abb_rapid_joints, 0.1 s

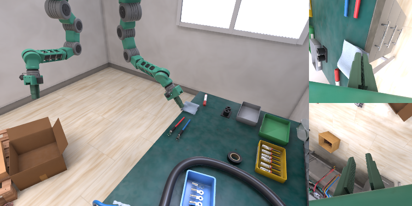R joints 13 -44 52 96 157 97 45, 416 -300 834, 42 2 -91, -91 -5 -42, 24. L joints 37 -29 39 83 149 59 -84, 394 593 783, 42 57 -71, -42 -57 -71, 2. Torso joints 282. Base. Camera 1291 404 1439, -82 1 -57, -1 100 3
T_ROB_R: MoveAbsJ [12.6,-43.8,52.1,96.5,157.2,96.9,45.0], vmax, fine, tool0;
T_ROB_R: g_MoveTo 24.3;
T_ROB_L: MoveAbsJ [37.0,-28.8,39.1,83.1,149.2,59.2,-84.2], vmax, fine, tool0;
T_ROB_L: g_MoveTo 2.3;
Set_torso [282.4];
Set_base [0.0,0.0,0.0];

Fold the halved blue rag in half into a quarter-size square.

T_ROB_L: g_MoveTo 12.4;
